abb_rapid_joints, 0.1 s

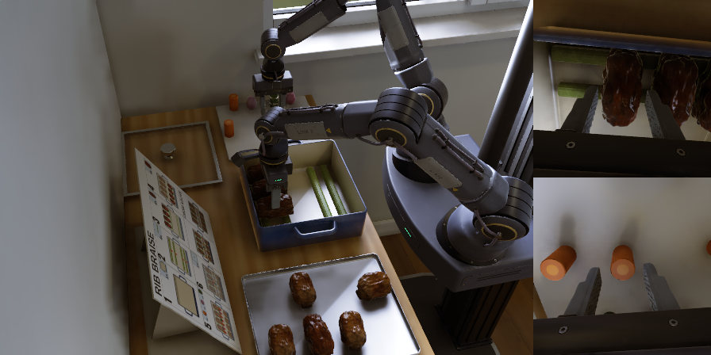R joints 36 23 10 97 -27 54 -102, 418 -436 944, 0 0 -100, 100 -1 0, 45. L joints -31 58 4 73 -22 63 46, 497 -81 946, 0 0 -100, 0 -100 0, 51. Torso joints 538. Base. Camera 729 889 1946, -16 -71 -68, -98 22 0
T_ROB_R: MoveAbsJ [36.0,23.5,10.0,96.8,-27.3,53.5,-101.7], vmax, fine, tool0;
T_ROB_R: g_MoveTo 45.4;
T_ROB_L: MoveAbsJ [-31.5,57.6,4.1,72.5,-22.4,63.4,46.4], vmax, fine, tool0;
T_ROB_L: g_MoveTo 50.9;
Set_torso [537.9];
Set_base [0.0,0.0,0.0];

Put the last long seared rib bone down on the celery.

T_ROB_R: MoveAbsJ [36.0,23.4,10.0,96.8,-27.3,53.5,-101.7], vmax, fine, tool0;
T_ROB_L: MoveAbsJ [-30.3,52.4,6.3,72.5,-22.9,68.8,37.5], vmax, fine, tool0;
Set_base [0.3,0.2,0.0];
